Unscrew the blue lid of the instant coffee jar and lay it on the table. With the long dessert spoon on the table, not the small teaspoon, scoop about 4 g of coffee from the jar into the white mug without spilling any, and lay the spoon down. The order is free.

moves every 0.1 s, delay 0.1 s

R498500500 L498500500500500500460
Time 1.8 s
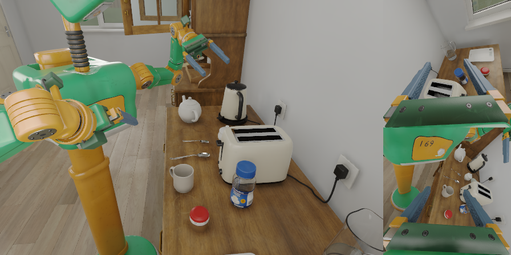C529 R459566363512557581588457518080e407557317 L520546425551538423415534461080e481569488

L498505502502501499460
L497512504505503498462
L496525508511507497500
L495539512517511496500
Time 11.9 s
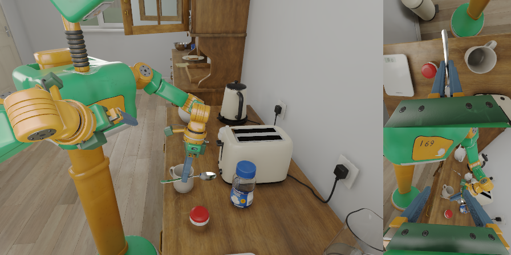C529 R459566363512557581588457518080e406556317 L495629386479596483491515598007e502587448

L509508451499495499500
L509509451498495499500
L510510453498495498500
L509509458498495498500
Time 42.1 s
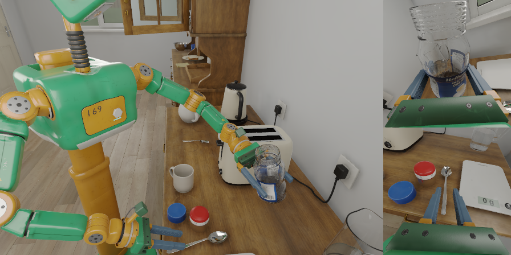C529 R497649351584549522526500403028e401594330 L558605355541517410411526464073e504584450

R504514504
R500510503
R498506501
R498504501
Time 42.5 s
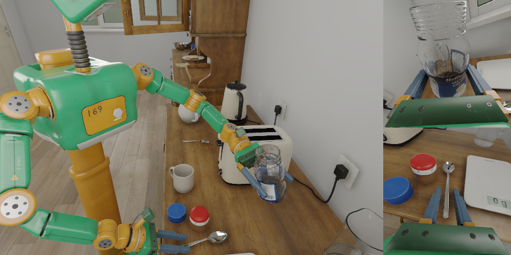C529 R499656352584549523527500404028e407595333 L558605355541517410411526464073e504584451

hold
R498500500
hold
hold
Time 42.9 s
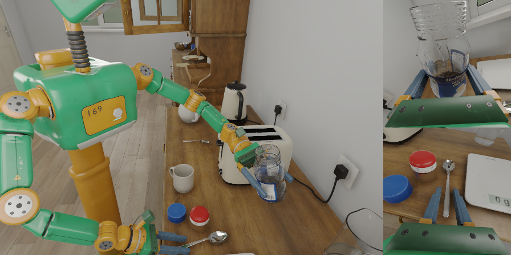C529 R499657352584550523527500404028e408595333 L558605355541516410411526464073e504584450

hold
R498500501
R498501501
R498501501
hold
R498502501
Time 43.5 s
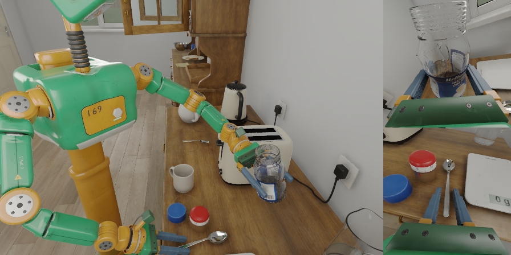C529 R499657352584549523527500404028e409595333 L558605355541516410411526464073e504584450

hold
hold
R498502501500500501472
hold
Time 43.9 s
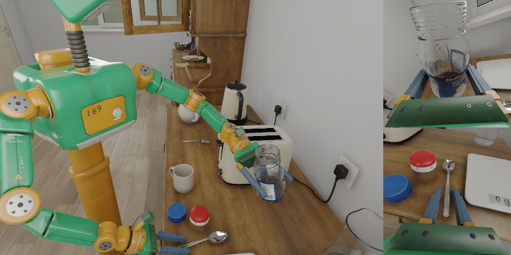C529 R499657352584549523527500404028e409595333 L558605355541516410411526464073e504584450

hold
hold
R499502501
hold
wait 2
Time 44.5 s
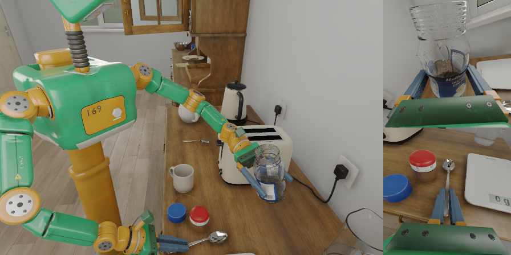C529 R499657352584549523527500404009e409595333 L558605355541516410411526464073e504584450

R499501501
R499499501
R499494500 L498499501501500499500
R499487500 L498499501501500498500
R500482497500500499500 L496500502504501495500
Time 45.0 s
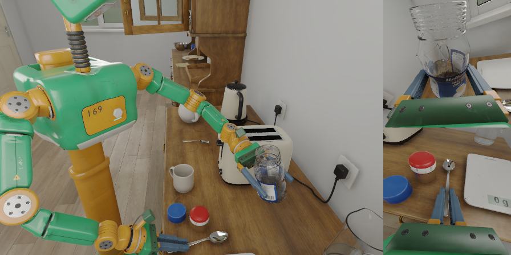C529 R499656352583550523526500404009e408595333 L558605355541517411411528464073e504583451

R502480493 L493503504509502489500
R502481490 L491508506516504481500
R501483487 L490515507523506474500
R497483490 L490520509527508469500
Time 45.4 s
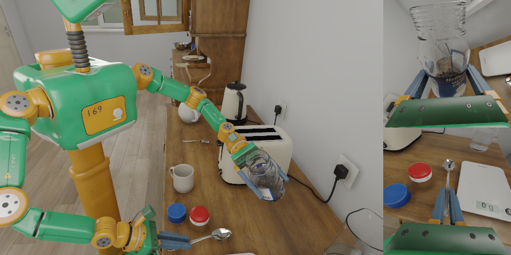C529 R500648348584550523527500404009e407590329 L556609357543523413419553475073e505581452

R490480496 L489524511529510467500
R482477506 L489526511529511469500
R476475514500499499500 L490527511528511472500
R474476518e471500501 L491526511525511476500e503496491
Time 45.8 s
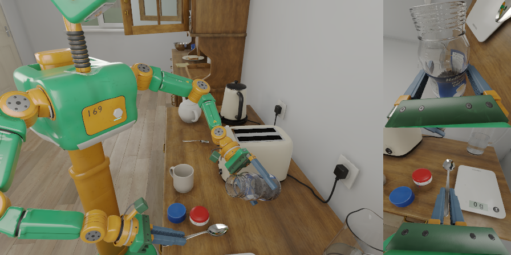C529 R496639347583550523526500403009e400588326 L552621361546537419456588515073e508574452

R475478519e475499502 L493523509520509482500e502499491
R480483516 L495517507515507487500e503498490
R486490512 L497510504509504492500e503497491
R492494508 L497505502505502496500
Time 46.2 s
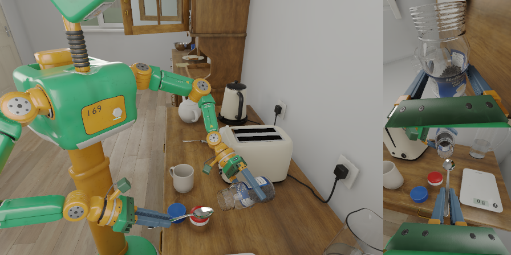C529 R486630354584550523527500404009e388588327 L550630364548545425485589544073e509573449

L498501501
hold
hold
hold
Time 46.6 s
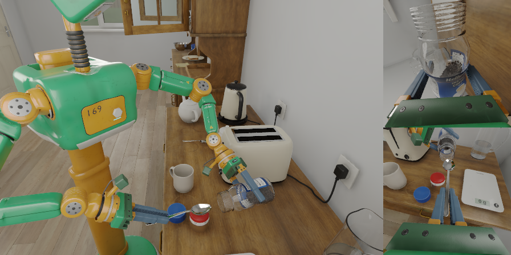C529 R485630355584549524527500404009e386588327 L550632364548547426487588546073e509572448

hold
hold
hold
hold
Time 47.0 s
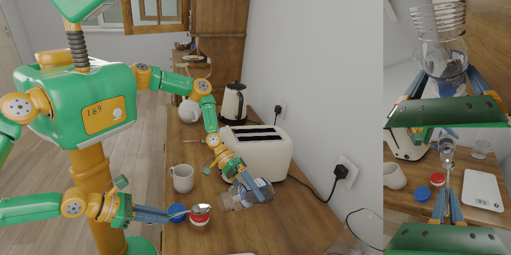C529 R485630355584549524527500404009e386588327 L550632365548546426487588546073e509572448

hold
hold
hold
hold
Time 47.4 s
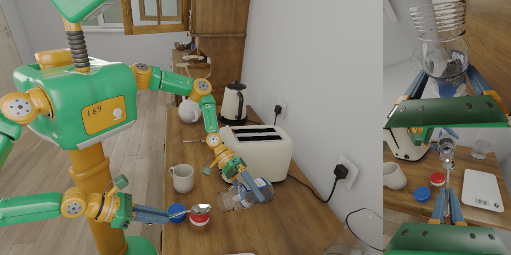C529 R485630355584549524527500404009e386588327 L550632365548546426487588546073e509572448

hold
hold
hold
R499499501
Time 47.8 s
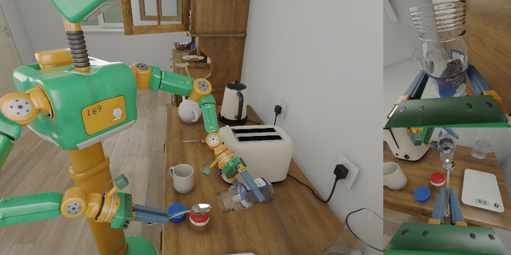C529 R485630355584549524527500404009e386588327 L550632365548546426487588546073e509572448

R503498503499499501500
R509497505499499502500 L498499501
R518495509499499504500 L498500501500500501500
R526493511498498506500
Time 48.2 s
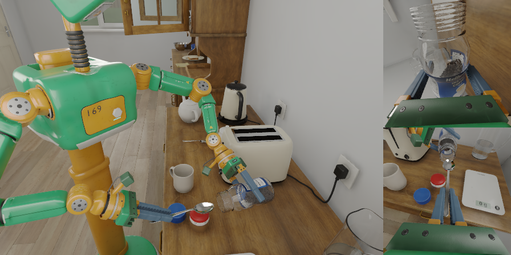C529 R487629356582551524528500404009e389588327 L550632365548546426487588546073e509572448

R530493512498498508500 L498499500499500501500
R531493512498500509500 L498499500499500501500
R530494512497500510500
R529495512497500510500 L498498501500500501500
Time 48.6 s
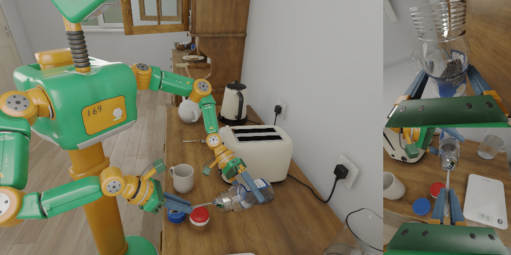C529 R503627362573564523530500405009e408589328 L550632364547547426485588546073e509573448

R526497511498500509500
R523499509498500507500
R520499507498500504500
R517498507499501502500
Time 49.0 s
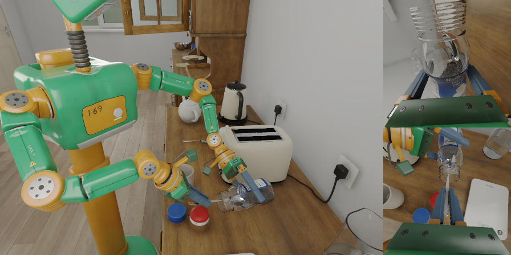C529 R515626366563575521531500405009e427585334 L550633365547547426484588546073e509572448

R515500506500501500500
R513502505501500497500
R510505503503500492500
R507507502503501489500
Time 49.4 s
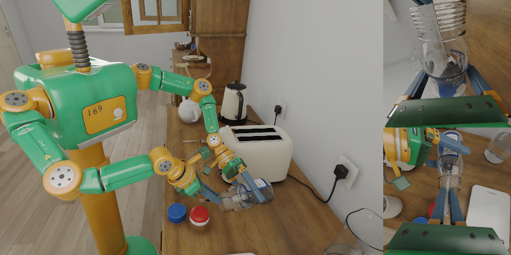C529 R522627368564574521531500405009e434583339 L550632365547547426485588546073e509572448

R503507500503501488500
R499506499504500488500
R495504499504500488500
R491502498503500488500
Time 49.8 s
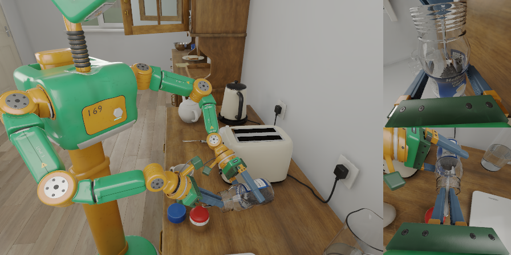C529 R524630369575561524530500405009e429589340 L550632365547547425484588546073e509572448

R487501496503500488500
R483502495503500489500
R481503495503500491500
R480503495502500492500
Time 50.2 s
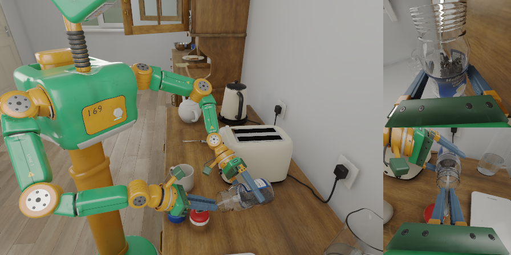C529 R520631367585545527530500405009e418596338 L550632365547547425484588546073e509573448

R484503496502500494500
R489502498501500496500
R496501497
R500500497
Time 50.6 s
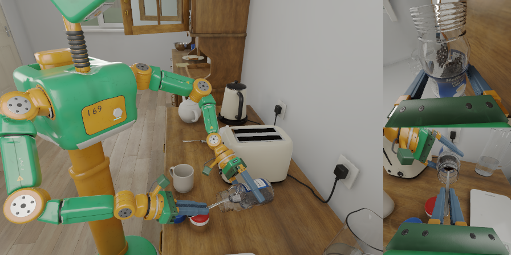C529 R513632365589536528530500405009e411598337 L550632365547547425484588546073e509573448

R497500502
R493499506
R497499502
R502498497
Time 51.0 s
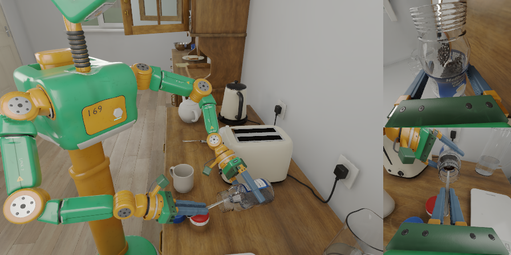C529 R513632366589536528530500405009e410598338 L550632365547547425484588546073e509573448

R501499498
R497500501
R496499502
hold
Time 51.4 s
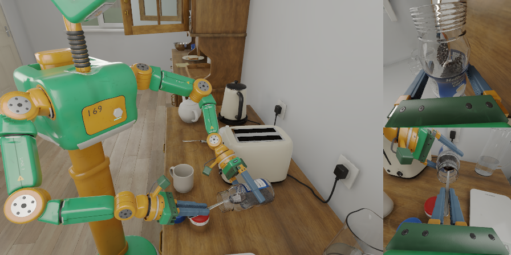C529 R513632365589536528530500405009e411598337 L550633364547547425484588546073e509573448

hold
hold
hold
R498499501
R497499501
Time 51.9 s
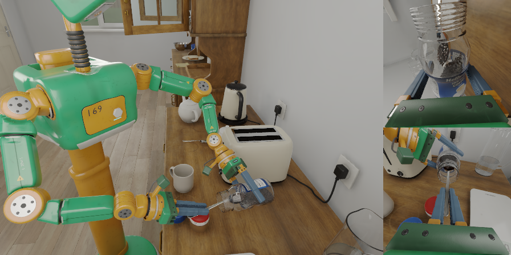C529 R513632365589536528530500405009e410598337 L550632365547547426484588546073e509573448

R495499500
R491499498
R488498497501500499500
R484499497
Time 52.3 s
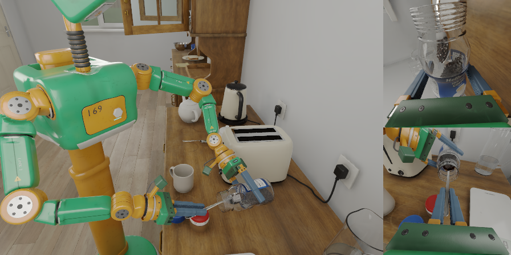C529 R511632364589536528530500405009e409598337 L550632365547547425484588546073e509573448

R481499496500500499500
R478499494
R477499494
R476499494
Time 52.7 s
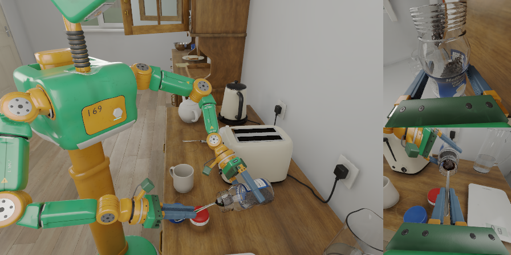C529 R503632362589535528530500405009e401598335 L550632365547547425484588546073e509573448

R476499494
R475499496500499499500
R475500499500498499500
R475500504500496500500
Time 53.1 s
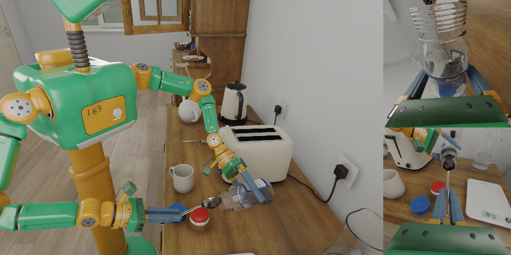C529 R492632359589535528530500405009e392595332 L550632365547547425484588546073e509573448

R474501510500495500500
R475502516500494500500
R476502523500491500500
R478503529500489500500
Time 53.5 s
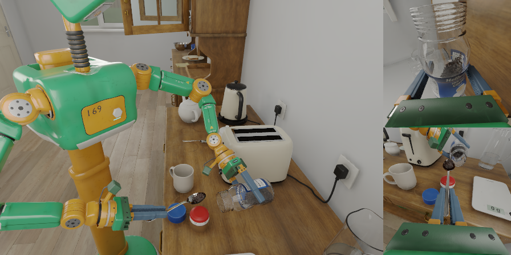C529 R482633364587535535538500407009e385590330 L550632364547547425484588546073e509573448

R482503533500489500500
R486502536500488500500
R491501537501487500500
R495501536501487500500
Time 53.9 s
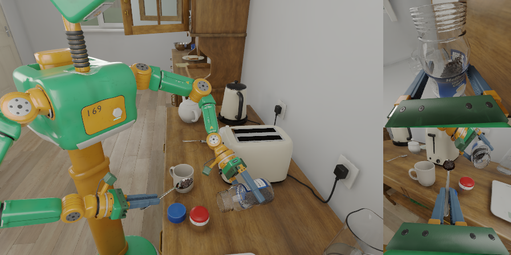C529 R475634378579535549553500415009e386589328 L550632365547547426484588546073e509573448

R500501534500487500500
R503500530500489500500
R504499524500491500500
R503499518500494499500
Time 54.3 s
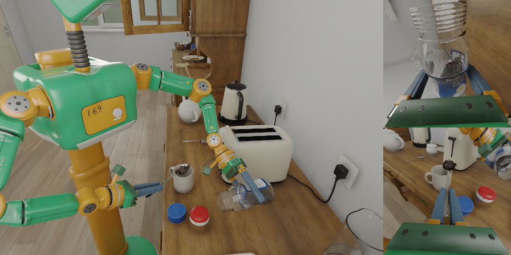C529 R476635392569535563567500426009e396589327 L550632365547547426484588546073e509573448

R502499512500496499500
R501499506
R499499502500499500500
R498499501
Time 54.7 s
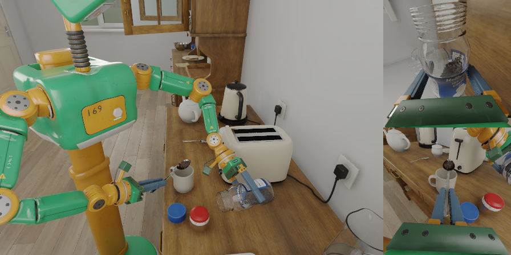C529 R477635396566535566571500429009e402590327 L550632365547547426484588546073e509573448

hold
hold
hold
hold
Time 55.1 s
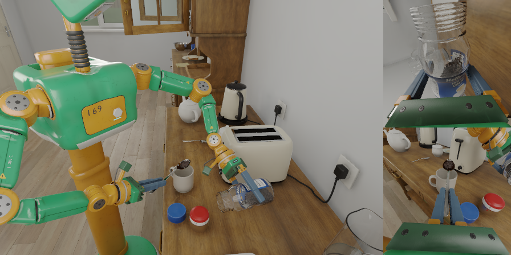C529 R477635396566535566571500430009e402589327 L550632365547547425484588546073e509573448

R498498500499500501500
R498497500497499503500
R498495500494499506500
R498493500491499509500e508493496
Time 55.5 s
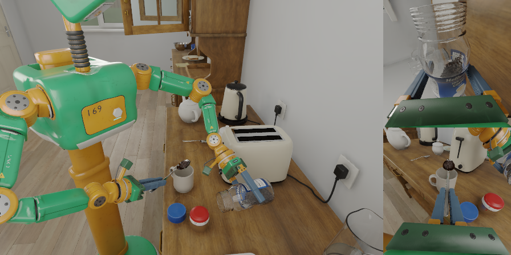C529 R477634396564540566572500430009e402589327 L550632365547547426484588546073e509573448

R497492500490499512500
R498491500490499513500
R498491501493500516500
R498492502497502518500
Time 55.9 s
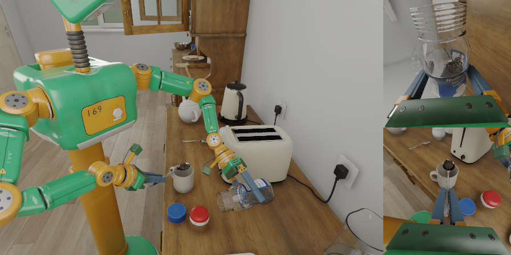C529 R477631396553562558572503431009e408585325 L550632365547547426484588546073e509573448

R498493503501504520500
R499493504504506521500
R499493505506508521500
R498493506508509522500
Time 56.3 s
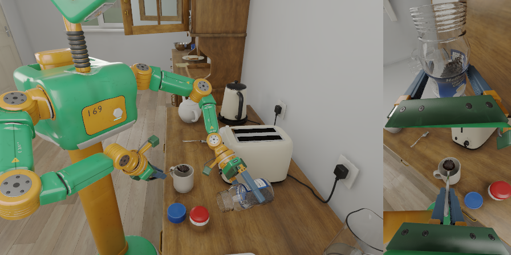C529 R477628397534575556562527427009e420578325 L550632365547547426484588546073e509573448

R498493506509510523500
R499493506510512523500
R499493505512514524500
R499494505514516524500
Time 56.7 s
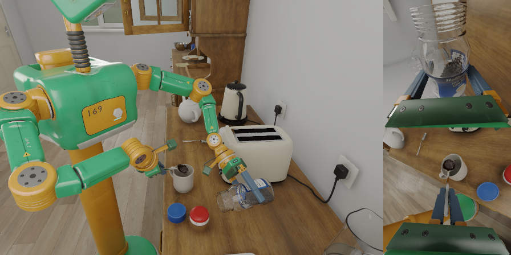C529 R478626399516576563534555424009e427576329 L550632365547547426484588546073e509573448

R499494505515518524500
R499495504516518523500
R498496503517518521500
R498497502516517519500
